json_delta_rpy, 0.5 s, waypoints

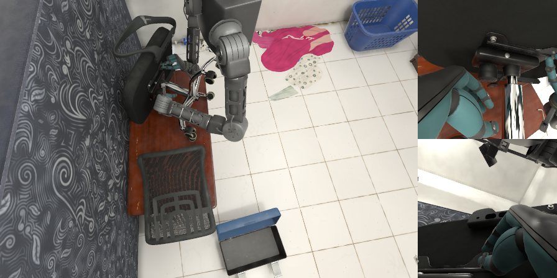R 280 -100 684, 97 12 21, -20 -10 98, 0, tips 15 36 124, 16 57 127, 7 45 63, -10 43 56. L 288 94 667, -69 -38 -62, -73 42 55, 22, tips 15 -29 124, 21 -66 126, 4 -66 125, -12 -66 122. Base. Camera 322 794 1839, -12 -32 -94, -95 32 1

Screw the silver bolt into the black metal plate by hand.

{"right": {"position": {"x": 1.0, "y": -2.4, "z": -0.3}, "rotation": {"roll": -0.1, "pitch": 0.3, "yaw": -0.2}, "grip": 0.12, "thumb": {"thumb_x": -0.1, "thumb_y": -6.5, "thumb_z": 0.0}, "index": {"index_x": -0.8, "index_y": 10.1, "index_z": -2.1}, "middle": {"middle_x": 0.0, "middle_y": -1.7, "middle_z": 6.1}, "ring": {"ring_x": 0.0, "ring_y": -1.6, "ring_z": 6.6}}, "left": {"position": {"x": 0.4, "y": -1.0, "z": 0.1}, "thumb": {"thumb_x": -0.1, "thumb_y": 0.3, "thumb_z": 0.1}, "index": {"index_x": 0.0, "index_y": 0.1, "index_z": 0.0}, "middle": {"middle_x": 0.0, "middle_y": 0.3, "middle_z": -0.8}, "ring": {"ring_x": 0.0, "ring_y": 0.6, "ring_z": 0.0}}, "base": {"forward": 0.0, "left": -0.1, "turn_left": 0.0}}
